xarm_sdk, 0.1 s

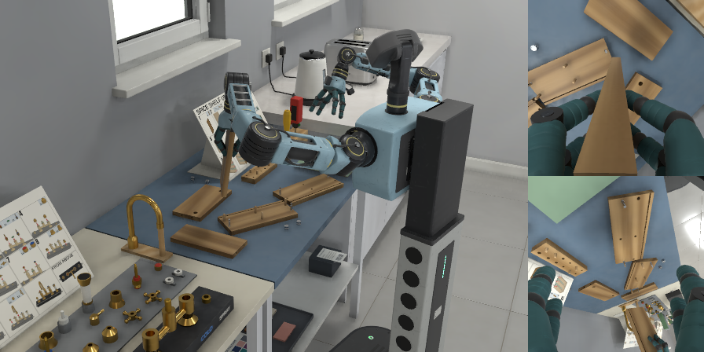R 466 -219 1073, -3 56 -83, -95 25 20, 112, tips 19 -66 131, 19 66 131, -19 66 132, -19 -66 132. L 451 319 1095, 13 5 -99, 68 73 13, 9, tips 19 11 131, 19 -14 131, -19 -14 131, -19 11 131. Base. Camera -828 1604 1869, 60 -68 -43, -75 -66 0
right.set_servo_cartesian([465.7, -218.8, 1073.1, 166.6, 31.5, -111.6])
right.set_gripper_position(850)
right.move_thumb(18.8, -66.1, 131.5)
right.move_index(18.6, 66.3, 131.5)
right.move_middle(-18.6, 65.7, 131.6)
right.move_ring(-18.6, -65.6, 131.7)
left.set_servo_cartesian([451.0, 319.5, 1095.4, 172.5, 3.4, 136.6])
left.set_gripper_position(67)
left.move_thumb(18.6, 11.0, 130.6)
left.move_index(18.6, -14.1, 130.6)
left.move_middle(-18.6, -13.7, 130.8)
left.move_ring(-18.6, 11.4, 130.7)
base.move(0.0, 0.0, 0.0)

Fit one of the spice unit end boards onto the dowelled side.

right.set_servo_cartesian([465.4, -218.7, 1073.2, 166.6, 31.6, -111.6])
right.move_index(18.6, 66.2, 131.5)
right.move_middle(-18.6, 65.6, 131.6)
right.move_ring(-18.6, -65.1, 131.9)
left.set_servo_cartesian([444.8, 365.8, 1070.8, 178.6, 0.9, 153.9])
left.set_gripper_position(0)
left.move_thumb(18.4, -17.0, 114.6)
left.move_index(18.6, 26.6, 101.6)
left.move_middle(-18.6, 27.1, 101.0)
left.move_ring(-18.6, -27.5, 100.7)
base.move(0.2, -0.1, 0.0)
